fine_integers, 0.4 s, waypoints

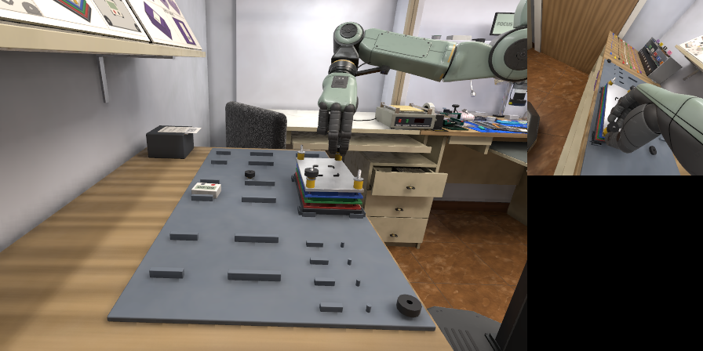R 498 4 99, 0 -1 -100, 18 98 -1, 19, tips 19 37 149, 31 75 150, 8 75 150, -13 49 80. Base. Camera 569 716 281, 14 -92 -36, -99 -16 3
49781,379,9855,-2905,-31280,99,1854,1919,3732,14907,3106,7536,15012,821,7457,15010,-1347,4851,7965,0,0,0

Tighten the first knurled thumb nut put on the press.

49828,400,9791,-3042,-31262,116,11,2426,7392,13223,2850,5836,14340,700,5899,14176,-1347,4856,7438,16,0,0
